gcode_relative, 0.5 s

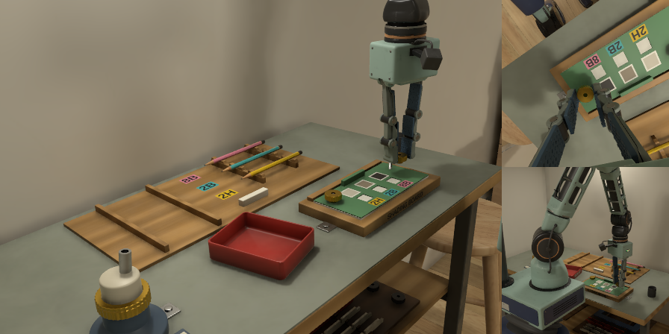R 359 -87 69, -1 0 -100, 29 96 0, 26. Base. Camera -62 663 396, 67 -63 -39, -70 -71 -6

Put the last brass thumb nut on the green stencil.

G91 G1 X10.3 Y-3.7 Z-0.8 A0.0 B0.0 C0.0 S13.9
